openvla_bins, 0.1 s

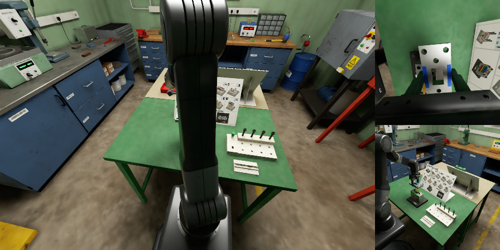R 2 -42 770, 0 71 71, 10 -70 70, 58. Base. Camera 1538, 0 -71 -70

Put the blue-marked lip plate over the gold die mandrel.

140 136 121 127 132 131 111 128 128 128
